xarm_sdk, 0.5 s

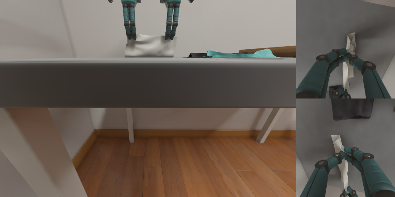R 671 -89 88, 20 0 -98, -98 -1 -20, 0, tips 0 -7 146, 12 4 147, -12 4 147. L 672 70 89, 20 -1 -98, 98 1 20, 0, tips 0 5 145, 12 -5 146, -12 -6 147. Base. Head 0 23. Camera 176 0 3, 92 0 -39, 0 -100 0
right.set_servo_cartesian([671.4, -89.1, 88.2, -168.5, -0.2, -89.3])
right.set_gripper_position(0)
right.move_thumb(0.0, -7.1, 145.8)
right.move_index(11.5, 3.8, 146.8)
right.move_middle(-11.5, 4.4, 146.7)
left.set_servo_cartesian([671.6, 69.6, 88.7, 168.4, 0.5, 90.3])
left.set_gripper_position(0)
left.move_thumb(0.0, 5.4, 145.2)
left.move_index(11.5, -5.4, 146.5)
left.move_middle(-11.5, -6.2, 147.3)
base.move(0.0, 0.0, 0.0)
head.move(0.1, 22.9)

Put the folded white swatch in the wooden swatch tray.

right.set_servo_cartesian([703.2, -89.2, 125.7, -162.0, -0.2, -89.4])
right.move_thumb(0.0, 16.1, 132.5)
right.move_index(11.5, -12.8, 137.4)
right.move_middle(-11.5, -12.0, 137.4)
left.set_servo_cartesian([703.2, 69.6, 125.9, 162.2, 0.6, 90.2])
left.move_thumb(0.0, -15.8, 132.9)
left.move_index(11.5, 12.0, 138.0)
left.move_middle(-11.5, 12.2, 138.0)
base.move(0.0, -0.2, 0.0)
